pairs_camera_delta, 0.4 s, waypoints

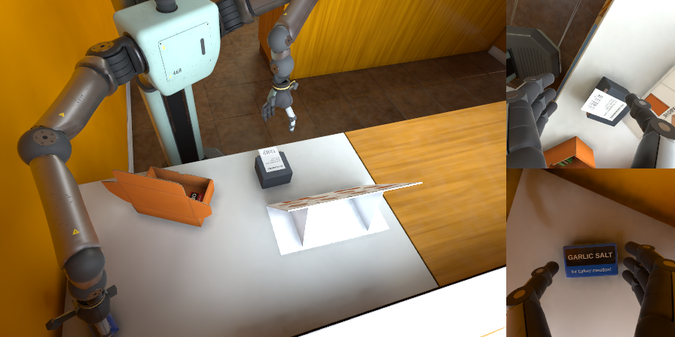R -434 423 755, -28 73 63, -69 -61 40, 92, tips 0 -56 145, 23 54 147, 0 54 147, -23 54 147. L 103 -184 1057, 4 66 75, 69 53 -50, 99, tips 0 59 145, 23 -58 147, 0 -57 147, -23 -57 147. Base. Camera 1713, 4 -57 -82

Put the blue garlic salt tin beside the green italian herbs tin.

R: position x=-5 y=+19 z=+22 rotation rx=+0.1 ry=+0.2 rz=-0.1 grip=-20 thumb thumb_x=+0 thumb_y=+2 thumb_z=+1 index index_x=+0 index_y=-7 index_z=+0 middle middle_x=+0 middle_y=-7 middle_z=+0 ring ring_x=+0 ring_y=-6 ring_z=+0 | L: position x=-1 y=-1 z=+0 rotation rx=-0.1 ry=+0.0 rz=+0.0 grip=+1 index index_x=+0 index_y=-1 index_z=+0 middle middle_x=+0 middle_y=+0 middle_z=+0 ring ring_x=+0 ring_y=+0 ring_z=+0 | base forward=+0 left=+0 turn_left=+0.0
